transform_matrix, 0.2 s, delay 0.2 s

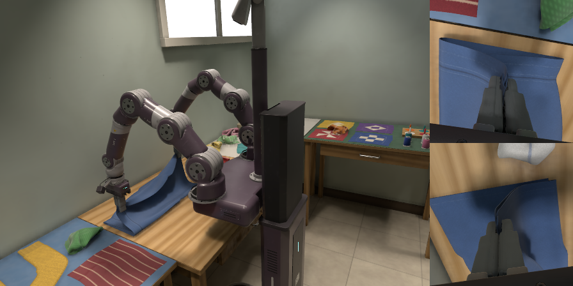R 500 -176 950, 7 0 -100, -100 0 -7, 5. L 465 252 873, 4 0 -100, 100 -1 4, 7. Base. Camera -460 898 1485, 53 -79 -32, -84 -54 -7
right matrix: -0.002 -0.997 0.074 0.500 -1.000 0.002 0.004 -0.176 -0.004 -0.074 -0.997 0.950; gripper: 0.005
left matrix: 0.010 0.999 0.037 0.465 1.000 -0.010 0.003 0.252 0.004 0.037 -0.999 0.873; gripper: 0.007
base: 0.000 0.000 0.000

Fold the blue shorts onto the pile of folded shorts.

right matrix: -0.002 -0.994 0.112 0.538 -1.000 0.002 0.000 -0.175 0.000 -0.112 -0.994 0.912; gripper: 0.000
left matrix: 0.010 0.999 0.041 0.480 1.000 -0.010 0.004 0.252 0.004 0.041 -0.999 0.856; gripper: 0.006
